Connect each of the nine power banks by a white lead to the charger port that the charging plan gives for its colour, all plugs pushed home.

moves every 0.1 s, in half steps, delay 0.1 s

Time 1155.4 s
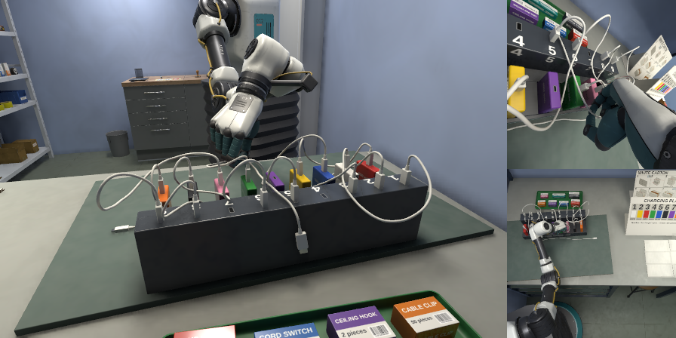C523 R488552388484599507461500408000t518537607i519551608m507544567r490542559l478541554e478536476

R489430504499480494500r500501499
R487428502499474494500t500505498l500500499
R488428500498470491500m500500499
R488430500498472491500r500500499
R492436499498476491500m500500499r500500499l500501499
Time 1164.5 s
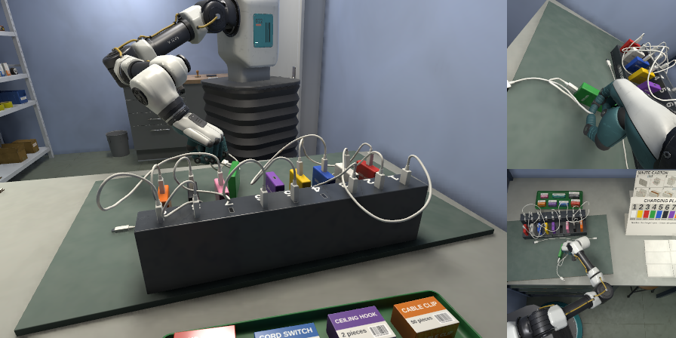C523 R469568421502600509599499487000t518538606i519551608m507545563r490543556l478542551e403513485

R500500502t500494500i499510499m500499504r500497504l501499503
Rt500487502i498517500m500497508r500498508l501498507
Rt500486500i498518500m500499509r500499507l500498504
Rt500490500i499511500r500500505
Rm499501504l500500502
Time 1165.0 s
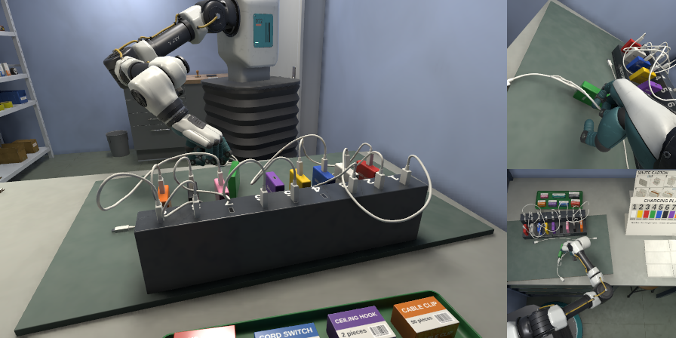C523 R469569421502600509599500488016t517525606i517569607m507543573r490540565l478539556e403513485

Rt500499500r500500502
Rr500500501
Ri500499500l501500502
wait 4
R500496502
hold
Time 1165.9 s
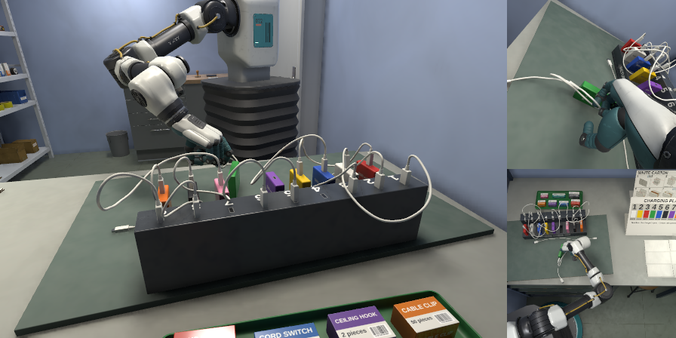C523 R469569421502600509599500488017t517524606i517569607m506544574r490540566l479539560e403513485

hold
hold
R493492497500496502500t499495500i499505500
R483486493500492502500i499506500
R481480490500494500500t498491502i498509502
R483476491t499495501i499505500
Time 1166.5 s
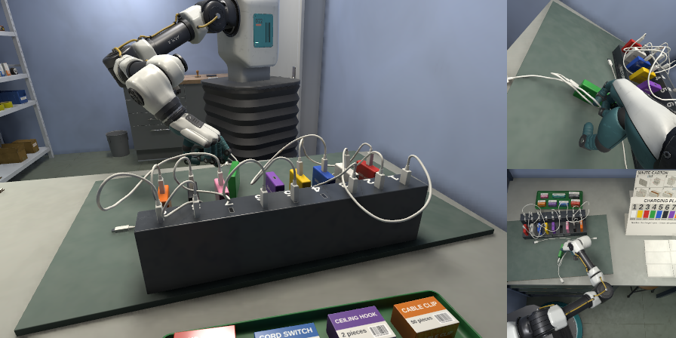C523 R466567420501600509600500491023t517520606i516574607m506544574r490540566l479539560e403511484

R487478493t499490509i499509509
R491482496t499495505i499505506
R496488499t500492511i500511515
Rt500492511i500506510
hold
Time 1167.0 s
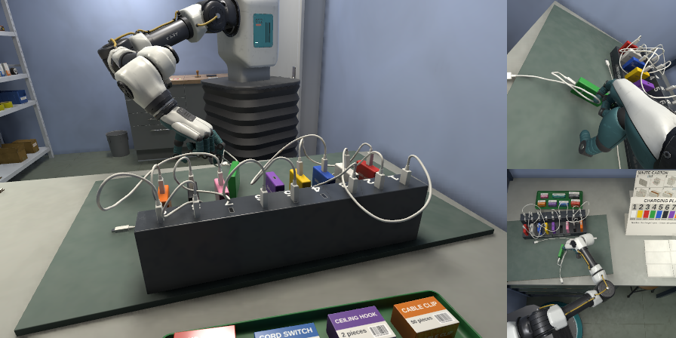C523 R464564418501600509600500491041t515509617i515588621m506544574r490540566l479539560e401507483

Rt501496505i500502502
Rt500498501
Rt500498501
hold
Rt499499500
